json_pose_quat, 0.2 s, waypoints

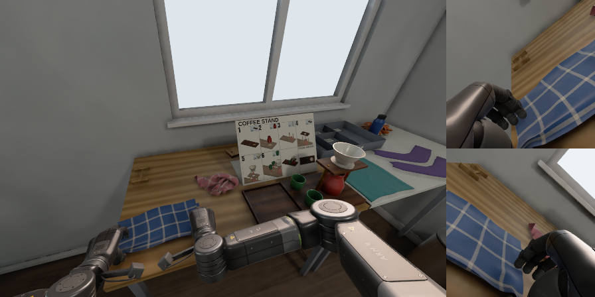R 466 22 804, 37 5 -93, 92 13 37, 38, tips 15 21 124, 21 74 126, 4 75 126, -12 72 122, -28 75 110. L 432 253 805, 37 5 -93, -92 -14 -37, 40, tips 15 -20 124, 21 -75 125, 4 -75 125, -12 -75 122, -28 -76 110. Base. Camera 125 -12 1353, 82 -13 -55, -14 -99 1
{"right": {"position": [0.466, 0.022, 0.804], "rotation": [0.124, 0.643, 0.742, 0.141], "gripper": 0.038, "thumb": [0.015, 0.021, 0.124], "index": [0.021, 0.074, 0.126], "middle": [0.004, 0.075, 0.126], "ring": [-0.012, 0.072, 0.122], "little": [-0.028, 0.075, 0.110]}, "left": {"position": [0.432, 0.253, 0.805], "rotation": [0.143, -0.743, 0.642, -0.123], "gripper": 0.040, "thumb": [0.015, -0.020, 0.124], "index": [0.021, -0.075, 0.125], "middle": [0.004, -0.075, 0.125], "ring": [-0.012, -0.075, 0.122], "little": [-0.028, -0.076, 0.110]}, "base": [0.000, 0.000, 0.000]}

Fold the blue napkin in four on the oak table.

{"right": {"position": [0.466, 0.022, 0.802], "rotation": [0.119, 0.644, 0.743, 0.136], "gripper": 0.045, "thumb": [0.015, 0.015, 0.124], "index": [0.021, 0.077, 0.125], "middle": [0.004, 0.077, 0.125], "ring": [-0.013, 0.077, 0.121], "little": [-0.028, 0.078, 0.109]}, "left": {"position": [0.431, 0.253, 0.805], "gripper": 0.045, "thumb": [0.015, -0.016, 0.124], "index": [0.021, -0.077, 0.125], "ring": [-0.012, -0.077, 0.122], "little": [-0.027, -0.079, 0.109]}}
